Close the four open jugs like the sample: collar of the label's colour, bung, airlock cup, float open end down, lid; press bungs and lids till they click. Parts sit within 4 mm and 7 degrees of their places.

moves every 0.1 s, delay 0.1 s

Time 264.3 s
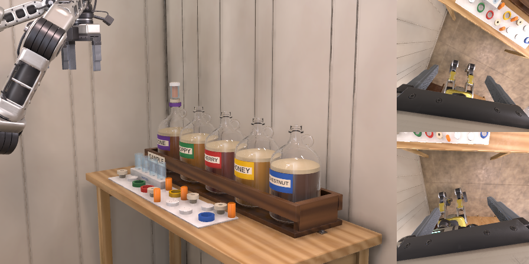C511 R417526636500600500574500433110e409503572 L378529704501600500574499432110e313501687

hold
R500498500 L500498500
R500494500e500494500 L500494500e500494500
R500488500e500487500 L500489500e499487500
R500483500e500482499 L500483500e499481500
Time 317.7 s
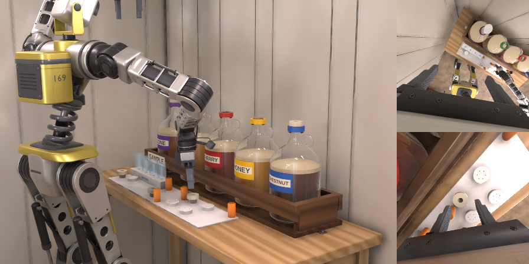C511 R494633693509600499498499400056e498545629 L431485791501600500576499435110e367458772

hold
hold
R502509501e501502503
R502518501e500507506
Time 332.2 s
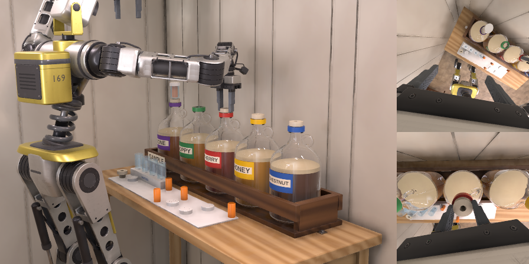C511 R526571726501600501571500429041e510530656 L430485790500600500576500435110e368458771

R500505500
R500496500
R500495500
R500494500
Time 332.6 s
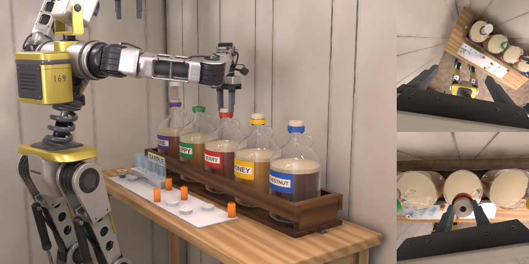C511 R526572726500600500571500429041e510530656 L431485791500600500576500435110e368459771

hold
hold
R500494500500501500515
hold
hold
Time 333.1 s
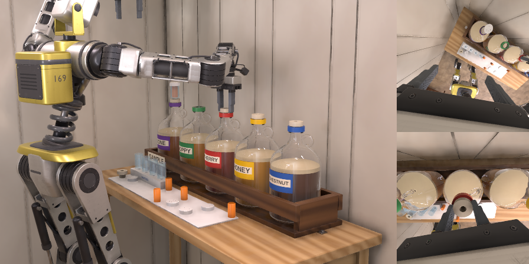C511 R526570726500600501570500429056e511529656 L431485791500600500576500435110e368458771

hold
R499501500
R497493501
R491484502
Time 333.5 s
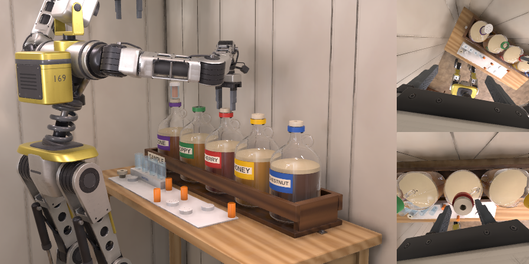C511 R526569726500600500570500428056e511529657 L431485791500600500576500435110e368458771

R477482508500498500500
R463485513500496500500
R454492517500496500500e501496514
R451499518500496499500e501491516
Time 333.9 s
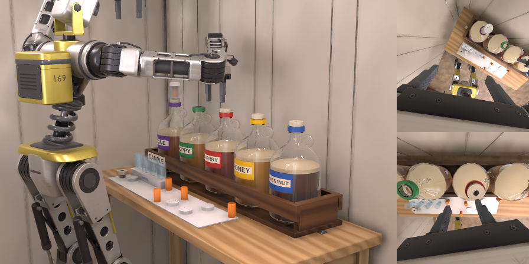C511 R514562730500600501572500431056e511528660 L431485791500600500576500435110e368458771

R450506518500495500500
R450511519501494500500
R451517519501493500500
R453520518501493500500
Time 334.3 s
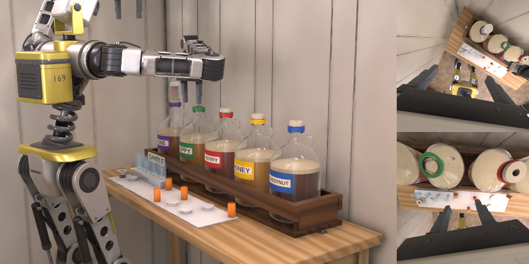C511 R492565738502600501578500437056e511527669 L431485791500600500576500435110e368458771

R454522518501493500500
R455524519501493500500
R456527519501493500500e489512532
R457529519501493500500
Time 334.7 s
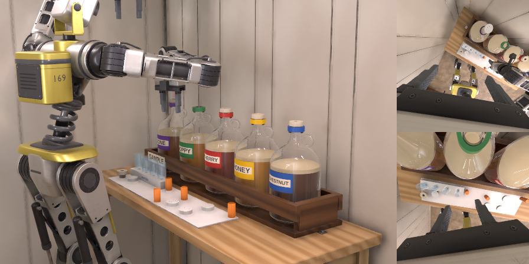C511 R472576747502600503584500446056e508533683 L431485791500600500576500435110e368458771

R459530518501493500500
R460531518501493500500
R461532519502492500500
R462533520502492500500
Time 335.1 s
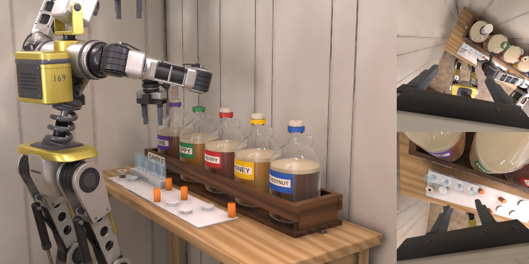C511 R454589755502600504589500455056e501540697 L431485791500600500576500435110e368458771

R463535519501493500500
R464536520501493500500
R466537520502493500500
R468538520502493499500
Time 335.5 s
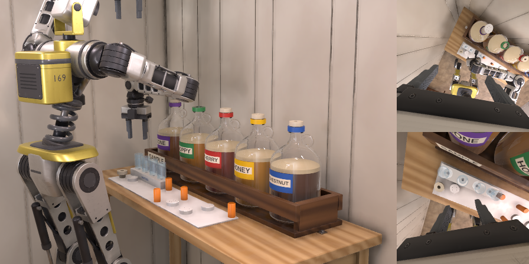C511 R437605764502600505594500466056e489548709 L431485791500600500576500435110e368458771

R470540521501494499500
R472541522501494500500
R477540522502495500500
R482538521502495500500
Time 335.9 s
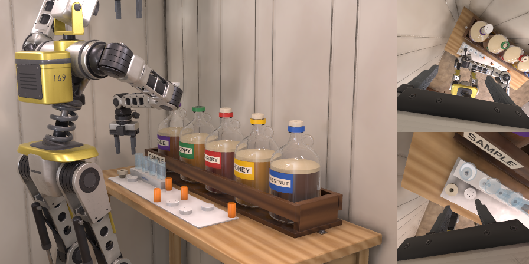C511 R424623773502600507597500475056e474556717 L431485791500600500576500435110e368458771

R487532517501495500500
R493523513501496500500
R498512507
hold
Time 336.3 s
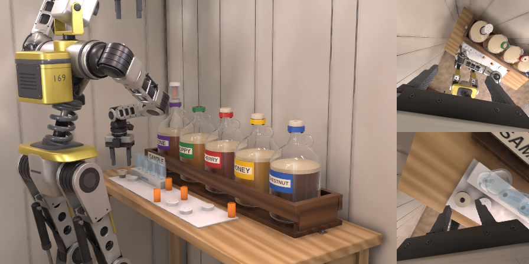C511 R419635780502600508598500481056e462561720 L431485791500600500576500435110e368458771

hold
hold
R501510502
R501519503
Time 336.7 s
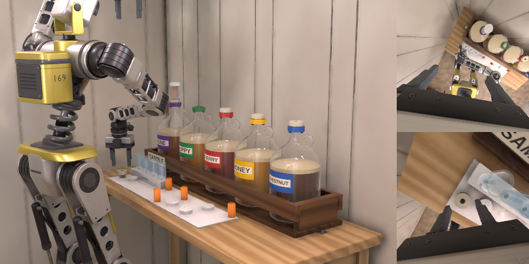C511 R420636780502600509598500481056e462562720 L431485791500600500576500435110e368458771

R500518502
R500511501
R500506500
hold
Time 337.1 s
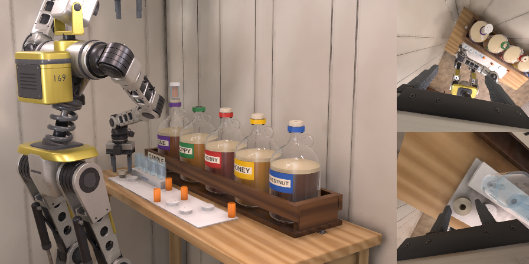C511 R420642781502600509598500481056e458564720 L431485791500600500576500435110e368458772

hold
hold
R501499500500500500476
hold
hold
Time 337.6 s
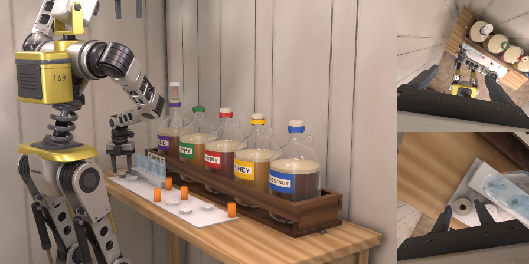C511 R420642781502600509598500481041e458564720 L431485791500600500576500435110e368458772

hold
R500495500
R501485498
R504473494
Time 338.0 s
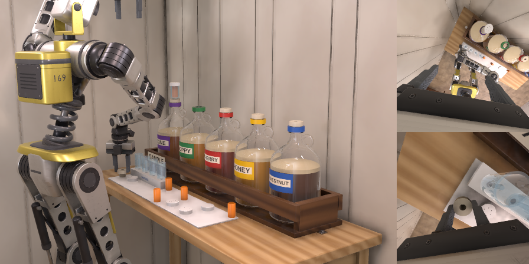C511 R420641781502600509598500481041e458564720 L431485791500600500576500435110e368458772

R508463489500502500500e528485498
R513457487499503500500
R517454487499503500500
R520453488499503500500
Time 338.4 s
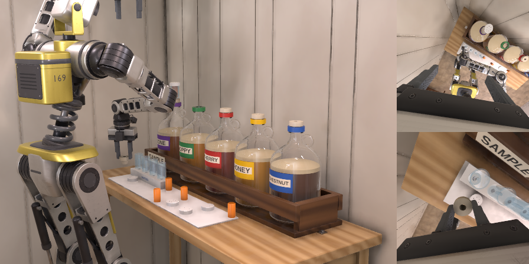C511 R424624776502600509598500478041e469558719 L431485791500600500576500435110e368458772

R524453488499503500500
R527454489500504500500
R529455490500504500500e527476490
R530456491499504500500
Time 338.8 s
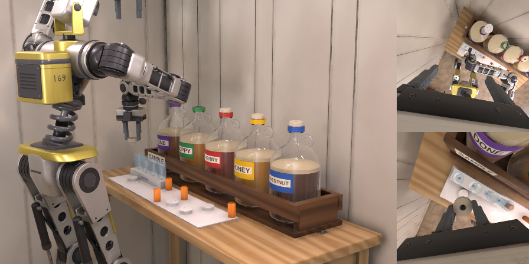C511 R435604771502600509596500473041e482551714 L431485791500600500576500435110e368458772

R532457492499504500500
R534459493499504500500
R536461494499504500500
R538462494500505500500
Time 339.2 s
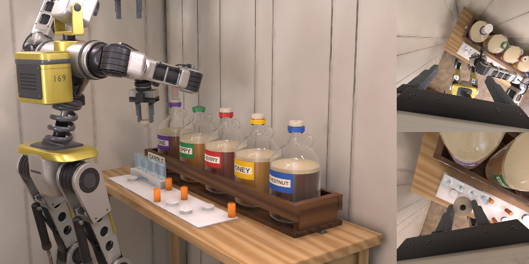C511 R449585768503600508594500467041e492541709 L431485791500600500576500435110e368458771

R540464494500505500500
R542467495500504500500
R544470496500504500500
R547474497499504499500
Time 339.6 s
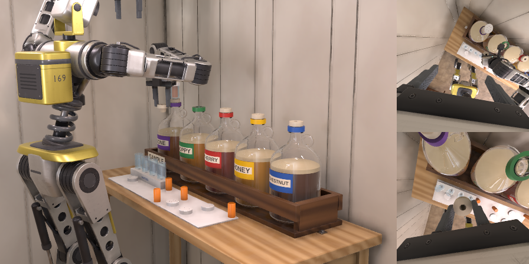C511 R467569765503600508592501461041e500533701 L431485791500600500576500435110e368458771

R549479498499504499500
R550486499500504500500
R549494500500503500500e507492486
R542501501500503499500e505494489
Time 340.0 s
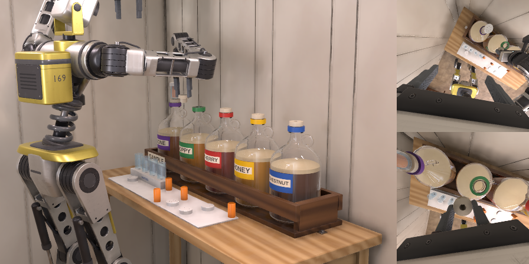C511 R489562764503600508590501455041e504527694 L431485791500600500576500435110e368458771

R532506502500503499500
R519506501
R508503500
hold
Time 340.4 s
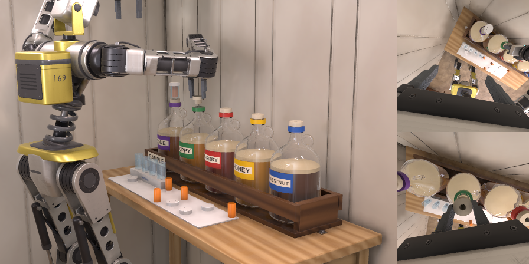C511 R501563764504600507588500453041e506526691 L431485791500600500576500435110e368458771

hold
hold
hold
R500505501
R499509501
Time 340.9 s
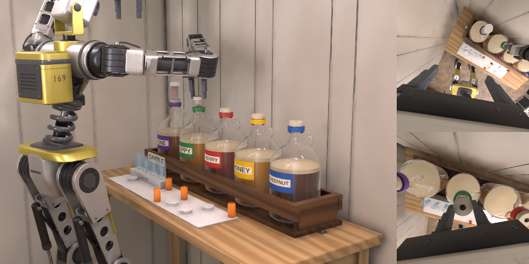C511 R501564764504600507588500453041e506526691 L431485791500600500576500435110e368458771

R499512501
R500512500
R500511500
R500509500
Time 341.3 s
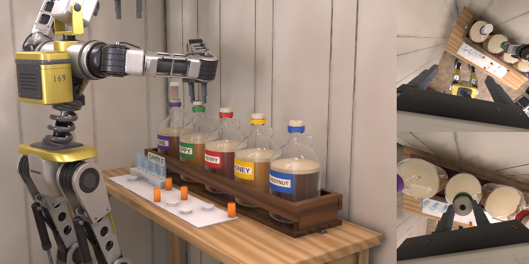C511 R501569765504600507588500453041e506529691 L431485791500600500576500435110e368458771

R500509500
R500511500
R500514500
R500518500
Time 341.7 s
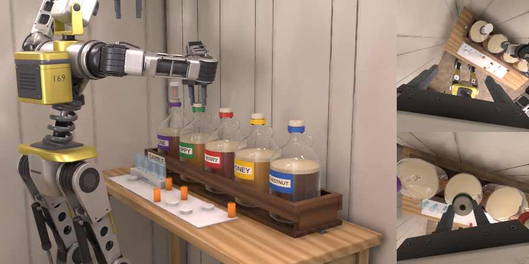C511 R501570765505600508588500453041e506530690 L430484790500600500576500435110e368458771

R500518501499500501500
R500516501
R500508501
R500500500
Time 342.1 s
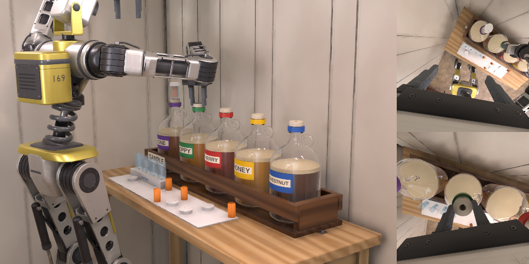C511 R501570765505600509588500453041e506530690 L430485790500600500576500435110e368458771

R500498500
hold
hold
hold
R500498501500500500515
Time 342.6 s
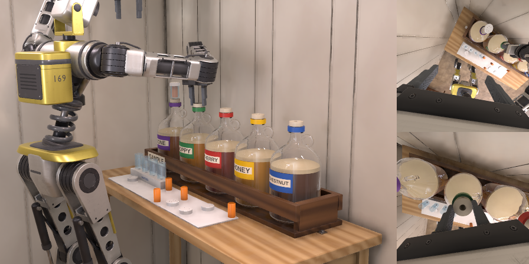C511 R501571765504600508588500453041e506530690 L431485791500600500576500435110e368458771

hold
hold
hold
R499499499
R497491500
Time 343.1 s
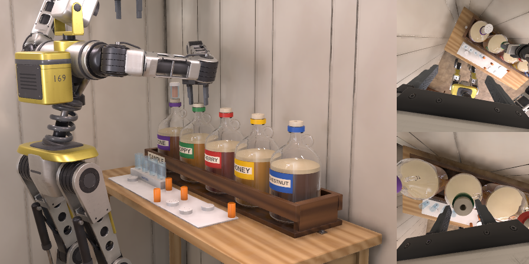C511 R501570765504600508588500453056e506530690 L431485791500600500576500435110e368458771

R493483501
R478481504
R463484506500499500495
R453493508e492495518
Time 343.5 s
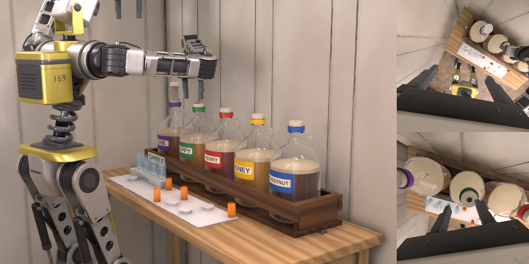C511 R494563766504600508588500453056e505528692 L431485791500600500576500435110e368458771

R450504508500499500500
R451515508500499500500
R453523507500498501500
R457530508500498501500
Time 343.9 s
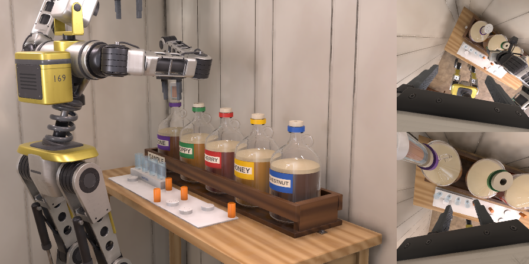C511 R472566769504600508589500454051e501528701 L431485791500600500576500435110e368458771

R460534509500498500500
R462538509500498500500
R465540509
R468541510500498500500
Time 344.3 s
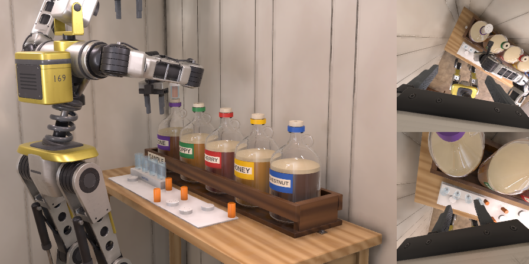C511 R455582773504600508590500457051e494536709 L431485791500600500576500435110e368458771

R471542511
R474544512500498501500e479517513
R476545514
R480544516501498500500
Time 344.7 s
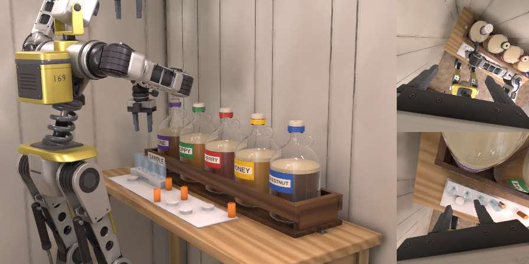C511 R443601779503600507591500459051e484545715 L431485791500600500576500435110e368458771

R485541516
R491533515
R495523512500499500500
R498512507
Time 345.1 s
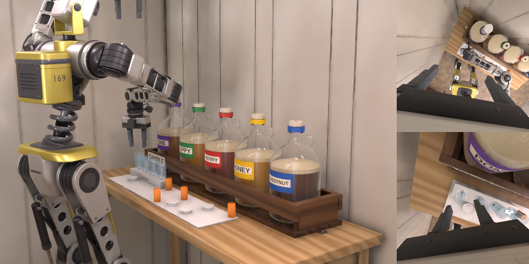C511 R437617785504600508592500461051e474552720 L431485791500600500576500435110e368458771

hold
hold
hold
R502505500
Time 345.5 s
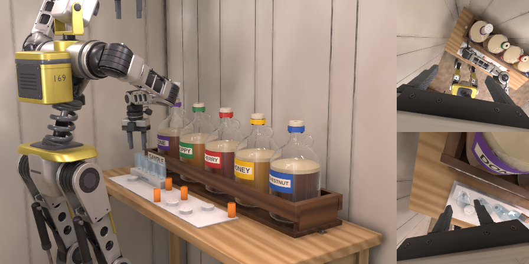C511 R436619786503600508592500461051e471553721 L431485791500600500576500435110e368458771

R502513500
R502524501
R501531502
R501526502
